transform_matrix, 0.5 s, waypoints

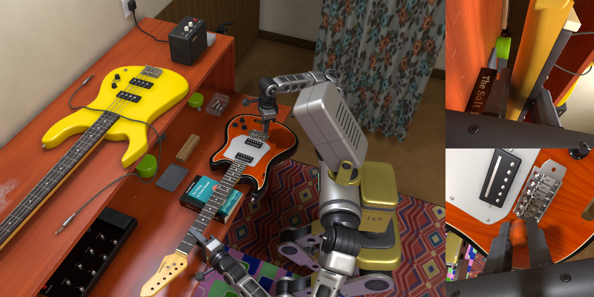R 313 -367 121, 2 5 -100, 34 -94 -5, 17. L 517 145 85, 78 -63 -1, -3 -5 100, 22. Base. Camera 263 916 1368, 12 -67 -73, -99 -15 -3
right matrix: 0.940 0.341 0.017 0.313 0.340 -0.939 0.055 -0.367 0.035 -0.046 -0.998 0.121; gripper: 0.017
left matrix: 0.628 -0.028 0.778 0.517 0.776 -0.052 -0.628 0.145 0.058 0.998 -0.011 0.085; gripper: 0.022
base: 0.000 0.000 0.000

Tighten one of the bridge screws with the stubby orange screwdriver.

right matrix: 0.987 0.159 0.016 0.312 0.158 -0.986 0.051 -0.365 0.024 -0.048 -0.999 0.111; gripper: 0.000
left matrix: 0.626 -0.019 0.779 0.518 0.778 -0.054 -0.626 0.145 0.054 0.998 -0.019 0.082; gripper: 0.000
base: 0.000 0.000 -0.001
